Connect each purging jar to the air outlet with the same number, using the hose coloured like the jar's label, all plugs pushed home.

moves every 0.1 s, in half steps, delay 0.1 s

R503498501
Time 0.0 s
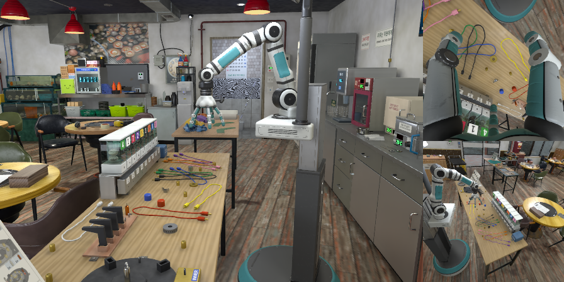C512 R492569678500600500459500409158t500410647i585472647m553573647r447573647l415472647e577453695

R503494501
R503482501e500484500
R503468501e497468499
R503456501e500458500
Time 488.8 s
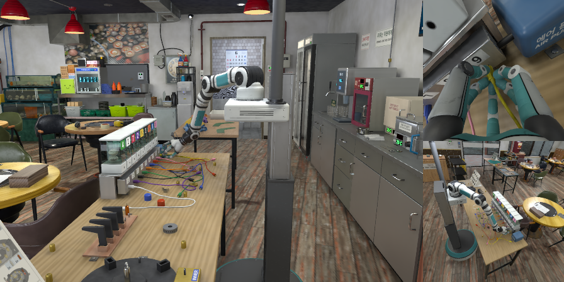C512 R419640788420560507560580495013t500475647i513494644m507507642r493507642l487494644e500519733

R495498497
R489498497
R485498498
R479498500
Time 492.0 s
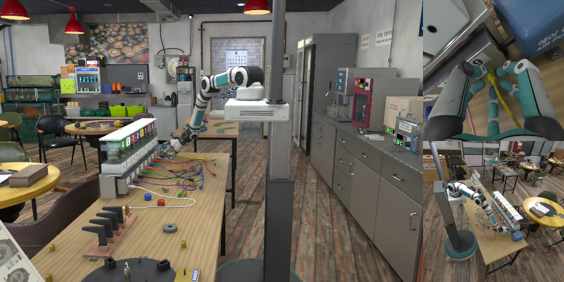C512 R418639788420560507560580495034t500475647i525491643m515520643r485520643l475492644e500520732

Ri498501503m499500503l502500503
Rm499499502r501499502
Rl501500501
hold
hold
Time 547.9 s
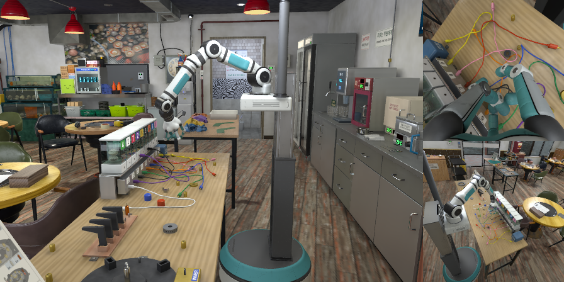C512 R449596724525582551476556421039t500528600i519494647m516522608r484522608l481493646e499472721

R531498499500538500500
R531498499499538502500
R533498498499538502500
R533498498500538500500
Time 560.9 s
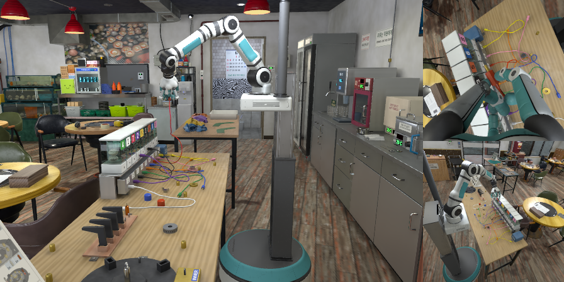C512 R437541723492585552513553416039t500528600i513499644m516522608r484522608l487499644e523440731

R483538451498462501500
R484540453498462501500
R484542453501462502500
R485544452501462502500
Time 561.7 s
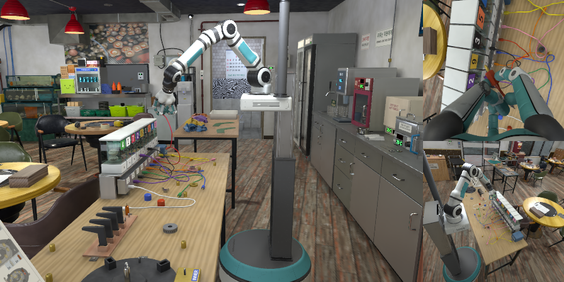C512 R429559702466585540555553435039t500528600i513499644m516522608r484522608l487499644e520446722

R487548458500462500500
R488548460498462501500
R488550462498462501500
R488550462499462502500
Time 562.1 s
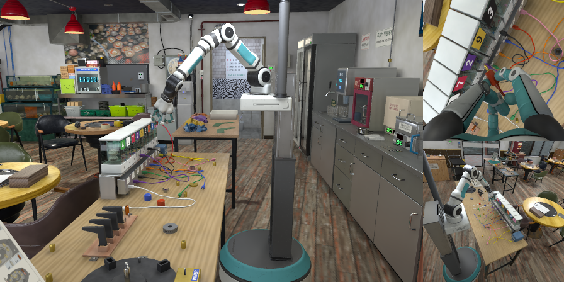C512 R425571692456585529571552454039t500528600i513499644m516522608r484522608l487499644e517450718

R487552464499462502500
R488554466500462500500
R490556467500462500500
R491558469498464501500
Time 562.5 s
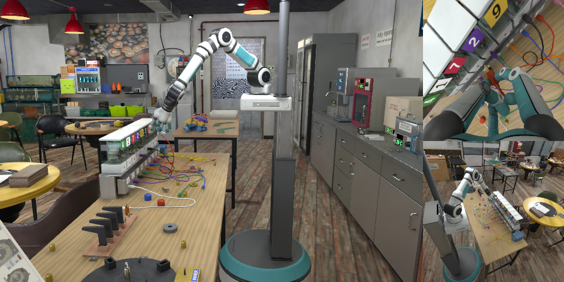C512 R421585683449585514582553479039t500528600i513499644m516522608r484522608l487499644e512459714

R488564468498470501500
R484572467498478501500
R473582466498488501500
R464584469
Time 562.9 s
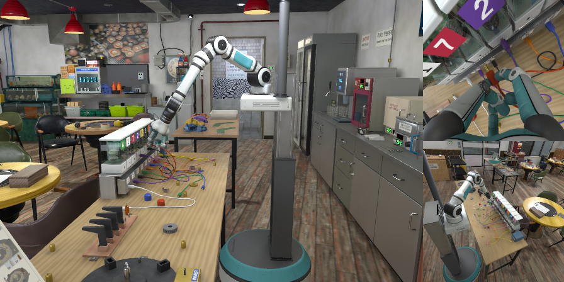C512 R416601675448585505585552493039t500528600i513499644m516522608r484522608l487499644e506472710

R458570479
R457550490
R473524500
R492506502
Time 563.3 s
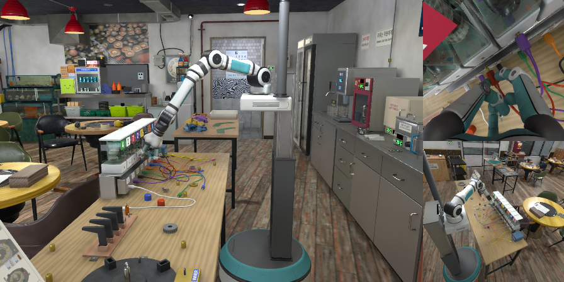C512 R408614671448585504585552493039t500528600i513499644m516522608r484522608l487499644e501485708

hold
hold
R499496502501500502500
R494496506
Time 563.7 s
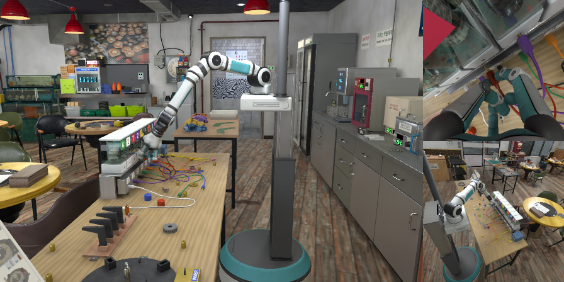C512 R407614671447585504585553493039t500528600i513499644m516522608r484522608l487499644e500487708

R492498507
R493498504
R494498502
R494496502501500502500
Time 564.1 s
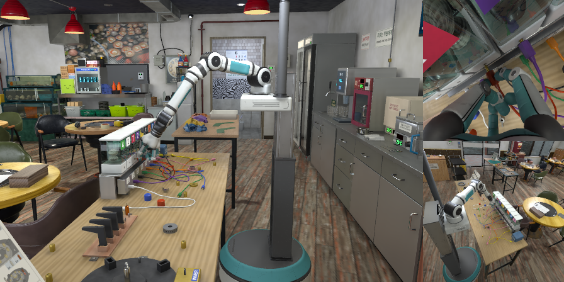C512 R405614672447585504584553493038t500528600i513499644m516522608r484522608l487499644e500488708

R495496504500500508500
R497496503500500515500
R498496501
R496496501
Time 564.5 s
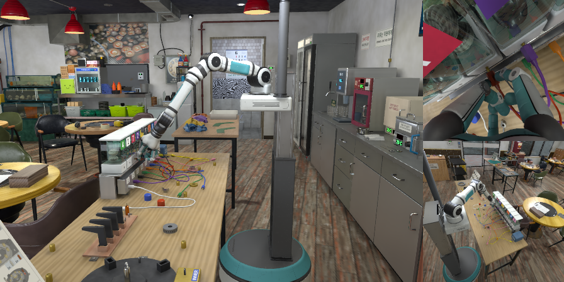C512 R404614672442581505581559494039t500528600i513500644m516522608r484522608l487500644e500489708

R495498504501500502500
R495496504
R496496501
hold
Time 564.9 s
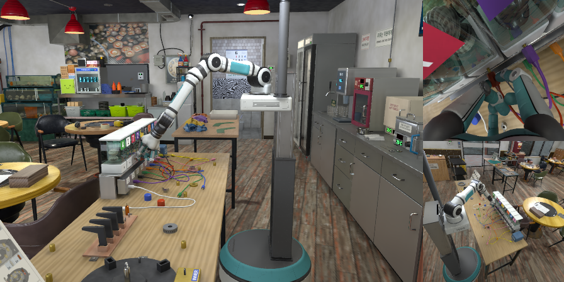C512 R403614672441581505580559494038t500528600i513502643m516522608r484522608l487501643e500489708

hold
hold
R495496504
R491496505
R491496505
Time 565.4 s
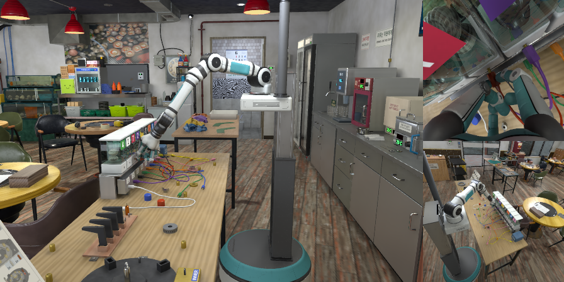C512 R403614672441581505580559494039t500528600i513502643m516522608r484522608l487502643e500490708

R490496503
R489496503
R487496504
hold
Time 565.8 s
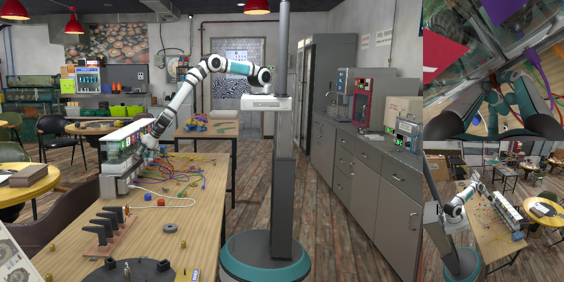C512 R401613672441581505580559494038t500528600i513504643m516522608r484522608l487503643e499491708

hold
hold
Ri508497500l492497500
Ri508496500l492496500
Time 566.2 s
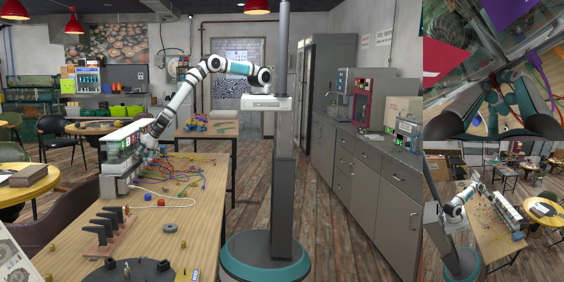C512 R401613672441581505581559494039t500528600i513505642m516522608r484522608l487504643e499491708

Ri508495500l492495500
R503500503i508495499l492495500
Ri504495503l497495502
Ri500495504l500496503
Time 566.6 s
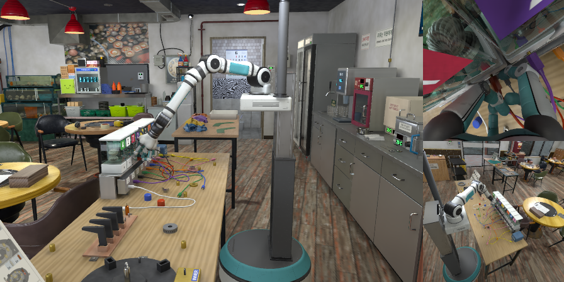C512 R400613672441581505580559494039t500528600i522499641m516522608r484522608l478498642e499491709

Ri495497503l504497503
Ri496498502l503498502
hold
Rl501499501
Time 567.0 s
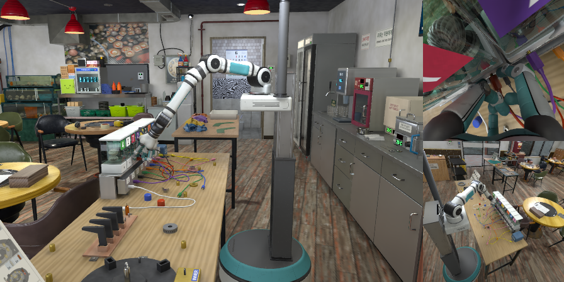C512 R400613672441581505580559494039t500528600i520494646m516522608r484522608l480494646e499491709

Ri500499501
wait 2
Ri499499500
R512480505
R529452512
R540432528500504500500
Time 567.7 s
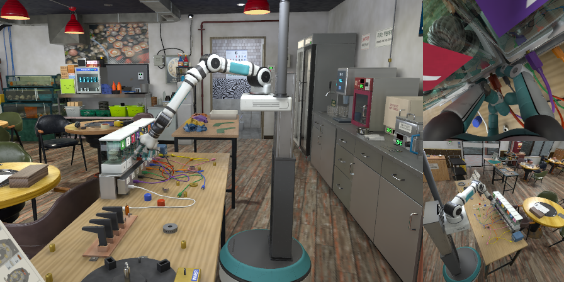C512 R401612672441581505580559494038t500528600i519493647m516522608r484522608l480494647e499489709

R543434552499510498500
R538450576499514498500
R531468595499514498500
R526482605499516498500
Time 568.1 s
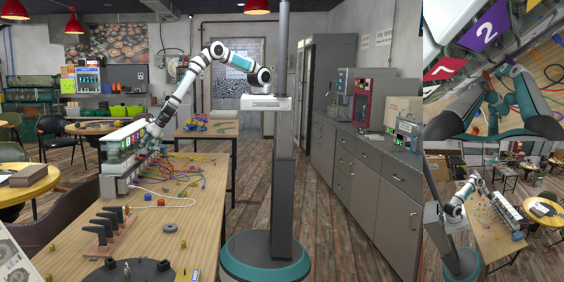C512 R410598685442581509580559488039t500528600i519493647m516522608r484522608l480494647e504469716

R523490610499516498500
R523492610501516498500
R523494610501516498500
R522494608499516498500
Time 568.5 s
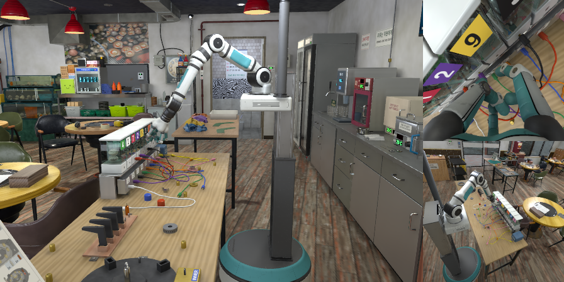C512 R414597706444582514579557479038t500528600i519493647m516522608r484522608l480494647e504463723

R523496610499514498500
R523496610499514498500
R522498608499516498500
R522498608499516498500
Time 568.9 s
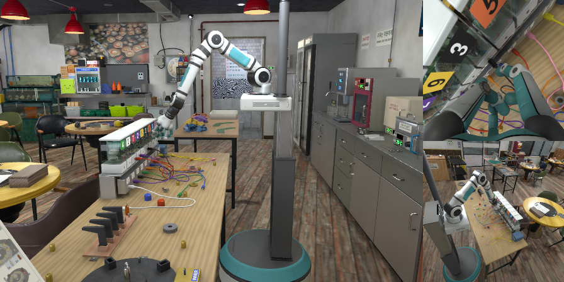C512 R418596730447583520577556470039t500528600i519493647m516522608r484522608l480494647e504458734

R523498610501516498500
R523498610502516499500
R522502608500516500500
R520504609499514498500
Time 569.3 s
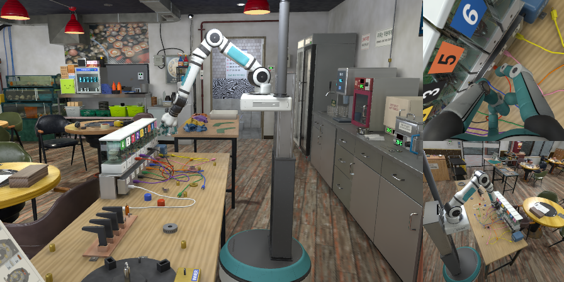C512 R423596754451583526574555461039t500528600i519493647m516522608r484522608l480494647e503455745

R521504611499514498500
R522506608499516498500
R522510608499516498500
R522516608500516500500
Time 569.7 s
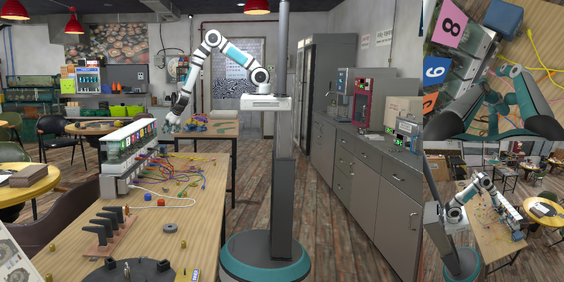C512 R427597778456584530570554452039t500528600i519493647m516522608r484522608l480494647e503454758

R522520606500516500500
R520532601499516498500
R520548594499516498500
R516566581500514500500
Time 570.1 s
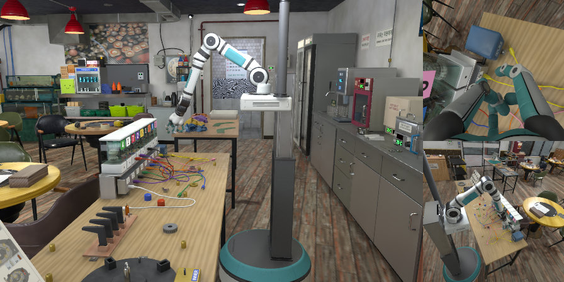C512 R432604804461585535563552443039t500528600i519493647m516522608r484522608l480494647e500461773

R513582563500512500500
R511594543500510500500
R508600527500506500500
R505592515
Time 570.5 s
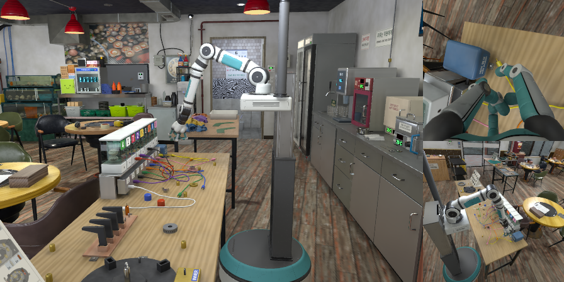C512 R434621816465586538559552438039t500528600i519493647m516522608r484522608l480494647e495473780

R504578507
R503554503
R502522501
hold
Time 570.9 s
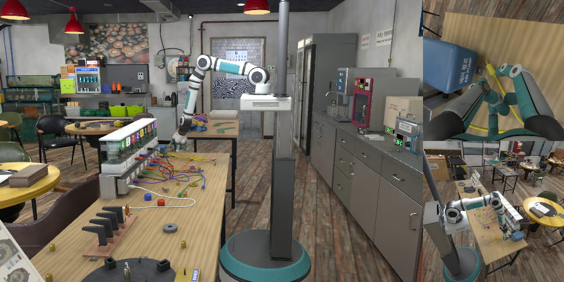C512 R435639818465586538558552437039t500528600i519493647m516522608r484522608l480494647e490489783

R502496499
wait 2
Ri498501500l502501500
hold
Ri499501500
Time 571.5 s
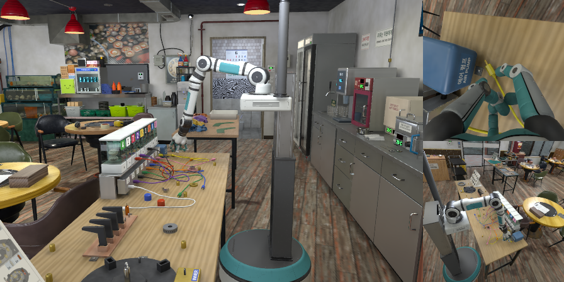C512 R435639818465585538558552437039t500528600i518494647m516522608r484522608l482494647e490489783

hold
hold
hold
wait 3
R483516507t500500499
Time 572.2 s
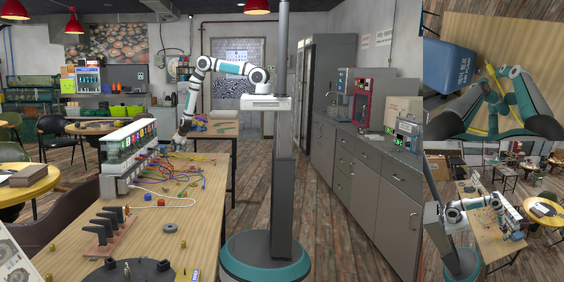C512 R435639818465585538558552437038t500528600i518494647m516522608r484522608l482494647e490489783

R468534512
R478538509t500500499
R494530502
R504520499
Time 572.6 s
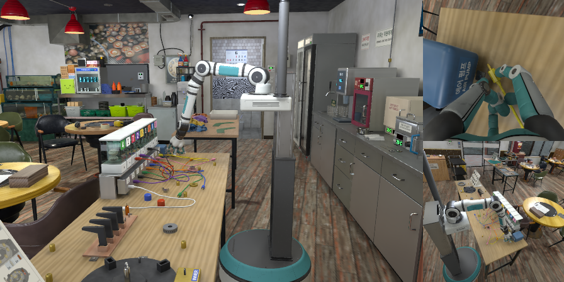C512 R430645820465586538558552437039t500528599i518494647m516522608r484522608l482494647e489496783

R502512499t500500501
hold
hold
hold
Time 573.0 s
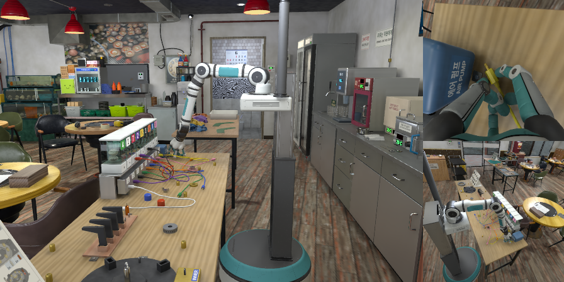C512 R430648820465586538558552437039t500528600i518494647m516522608r484522608l482494647e489500783

R502498501t500500499i496501499l504501499
Ri494502497l506502497
Ri494502497l506502497
Rt500500499i494502497l506502497
Ri494502497l506501497
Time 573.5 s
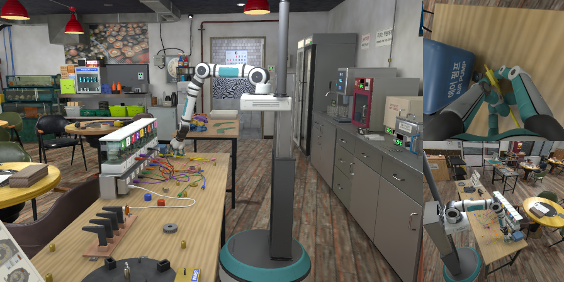C512 R430648820465586538558552437039t500528599i514496645m516522608r484522608l485496645e489500784

Rt500500501i494501497
hold
Rt500500502
hold
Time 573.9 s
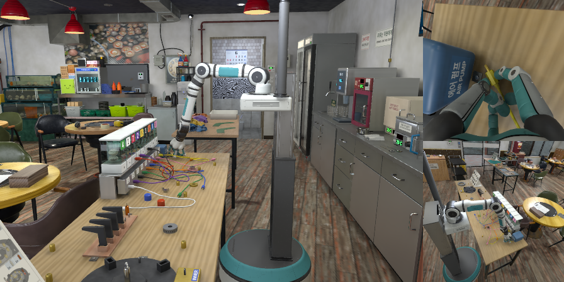C512 R430648820465585538558552437039t500528599i514496645m516522608r484522608l486496645e489500784

hold
R502504499
R502508499
hold
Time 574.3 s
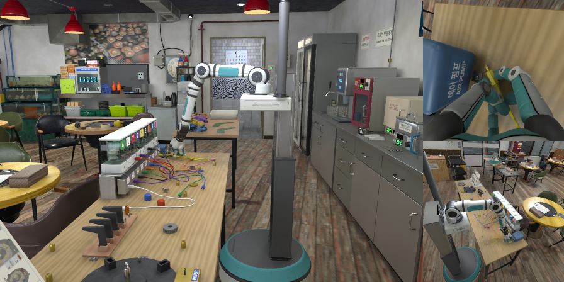C512 R430648820465585538558552437039t500528600i514496645m516522608r484522608l486496645e488500783

R502506501
hold
hold
Ri491503499l509503499
Ri483505489l517505490
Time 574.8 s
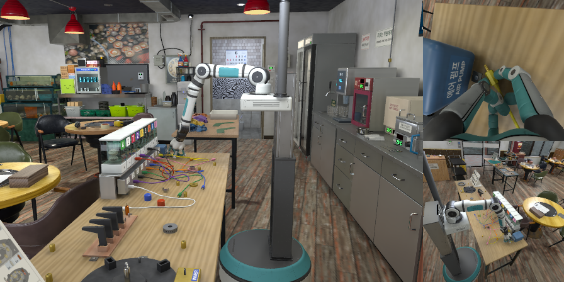C512 R430649820465585538558552438039t500528600i514496645m516522608r484522608l486496645e488501783

R502506499498500499500
hold
hold
R506506500l515503490
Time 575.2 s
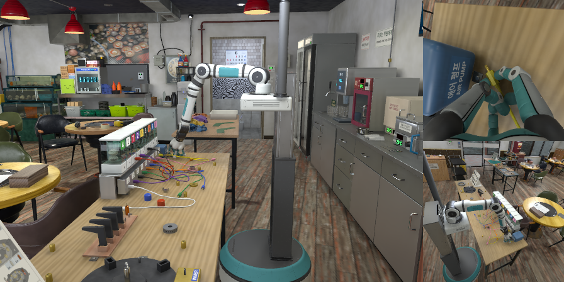C512 R430648820465586538558552437039t500528600i514497644m516522608r484522608l487497644e489501784

hold
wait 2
R504492499
R504482499
R502484501
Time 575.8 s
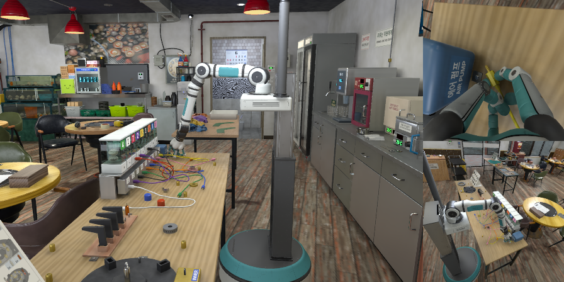C512 R430647820465586537558551437039t500528600i513499644m516522608r484522608l487498644e489499784

R504492501
hold
hold
R506464494
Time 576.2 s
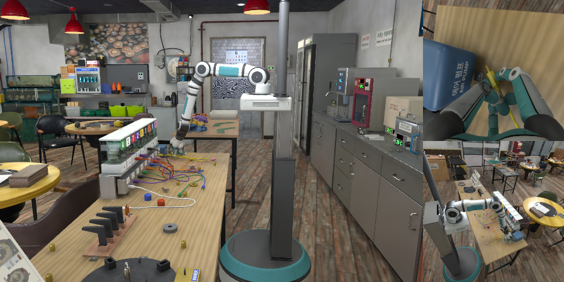C512 R430646820465586537558551437039t500528600i513499644m516522608r484522608l487499644e489498784

R512428490
R514410485
R517410480
R518406471502496499500
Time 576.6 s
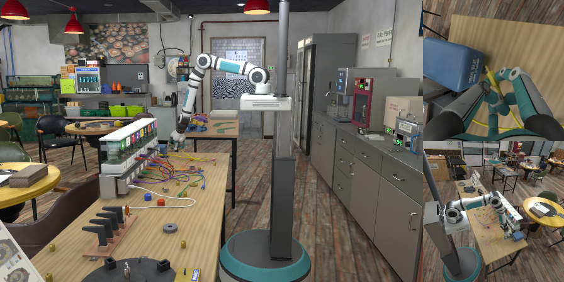C512 R432631817465586537558551437039t500528600i513499644m516522608r484522608l487499644e491486782

R521404464502492499500
R517402459501492498500
R509404455501492498500
R499406450502492499500
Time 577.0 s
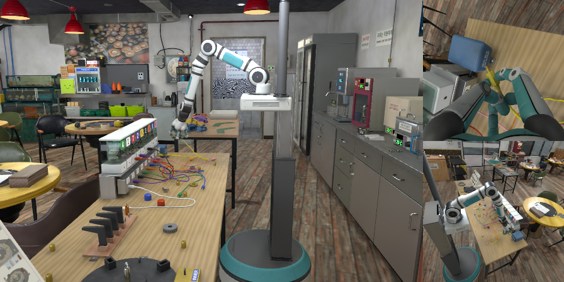C512 R435610809463586537562552441039t500528600i513499644m516522608r484522608l487499644e498466776

R494410445503490497500
R487412443503490497500
R480414441502490499500
R478416440502488499500
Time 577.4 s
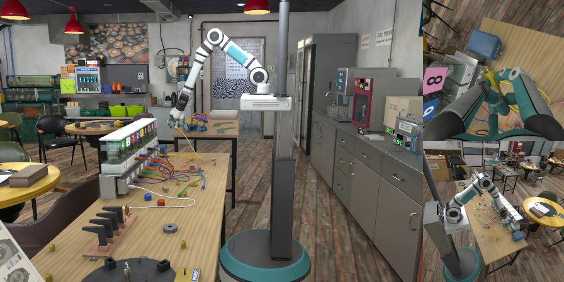C512 R433590797462585536567552447039t500528600i513499644m516522608r484522608l487499644e507451767

R476416440501488498500
R474418441501488498500
R471420440504488499500
R473420437504488499500
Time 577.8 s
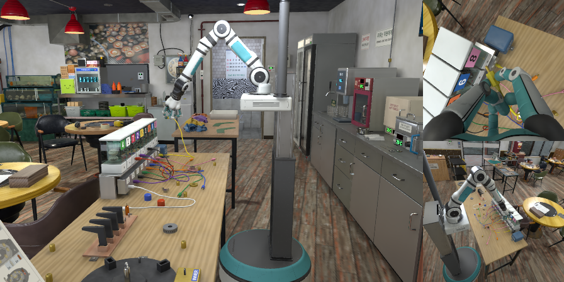C512 R426570781459585534572553455039t500528600i513499644m516522608r484522608l487499644e518440757

R474422435501488498500
R476422434501488498500
R478424434502486499500
R479426429502486499500
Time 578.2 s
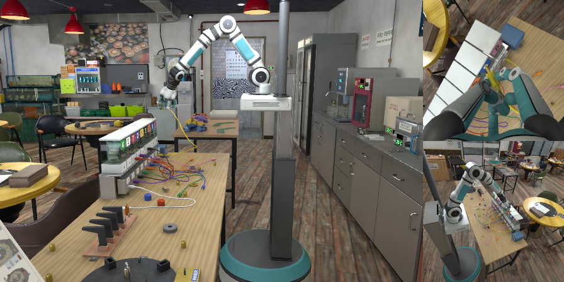C512 R420555768457585532576553462039t500528600i513499644m516522608r484522608l487499644e523436753

R482428426504486499500
R487432422504486499500
R492440419502486499500
R496458418502486499500
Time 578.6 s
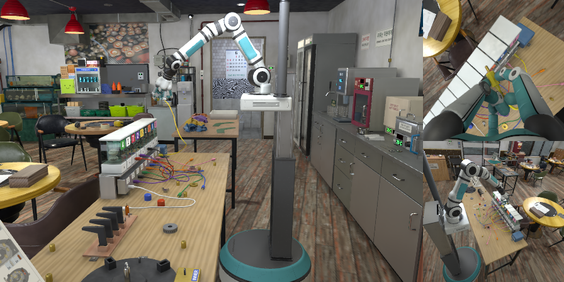C512 R416540750455584530580553472039t500528600i513499644m516522608r484522608l487499644e529433748

R499484421502486499500
R503518426502486499500
R504544432502488499500
R507570441502490501500
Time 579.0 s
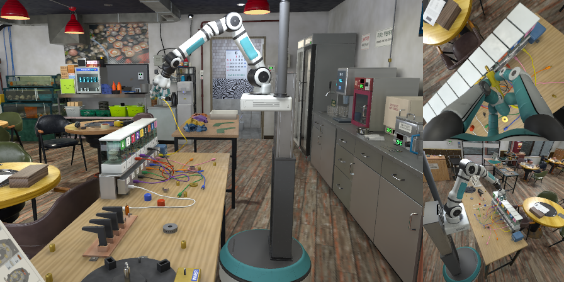C512 R416541731452584526583553483039t500528600i513499644m516522608r484522608l487499644e528434741

R511586453501492502500
R513594459500492500500
R512596463500492500500
R511598467500494500500
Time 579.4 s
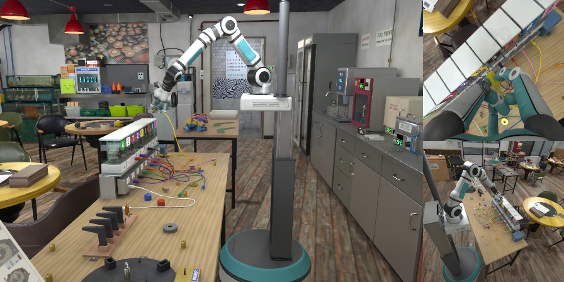C512 R417562721450583524584553488039t500528600i513499644m516522608r484522608l487499644e519442734

R510598470498494501500
R508598472498494501500
R508600477
R504602480500496500500
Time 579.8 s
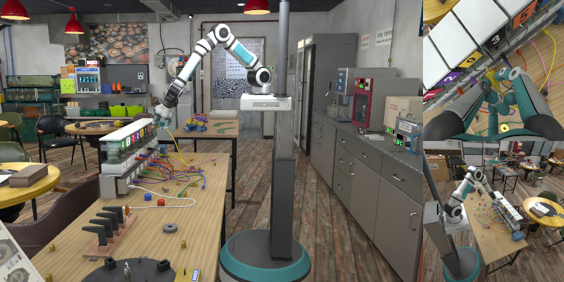C512 R419582715450583522584553491039t500528600i513499644m516522608r484522608l487499644e512450729

R501600483500494500500
R492598488498492501500
R481592491498490501500
R469574495498486501500
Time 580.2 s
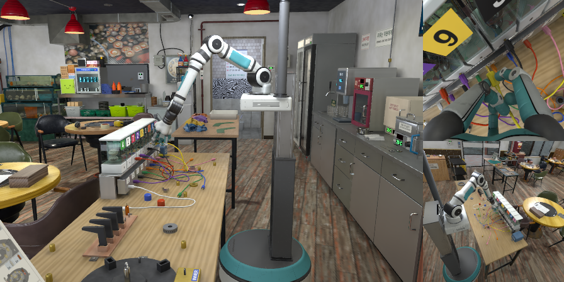C512 R417604711449584520585553495039t500528600i513499644m516522608r484522608l487499644e502465723

R465552500501484502500
R478526503501488502500
R494506502
hold
